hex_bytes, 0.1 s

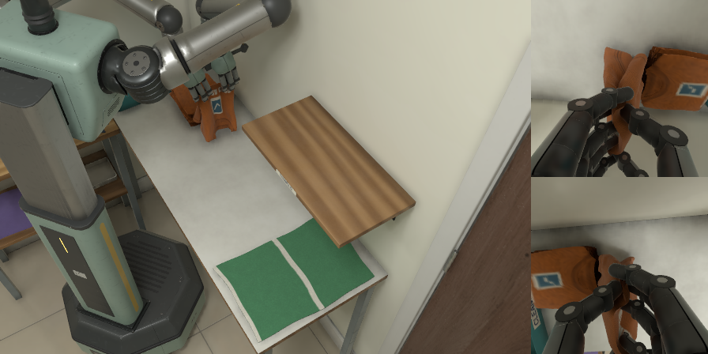R -118 1161 1322, 13 99 9, 52 1 -85, 1, tips 0 -5 144, 23 -3 144, 0 14 148, -23 2 145. L -202 1164 1271, 22 97 13, -53 1 85, 4, tips 0 9 144, 23 6 143, 0 -13 147, -23 -2 146. Base. Camera 2130, 1 78 62, 100 -1 0

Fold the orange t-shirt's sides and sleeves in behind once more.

8267E28067F28137FEFFF8008008008008008008008008008008008007E58248157F17DF7E9FFF800800800800800800800800800800800800800800800
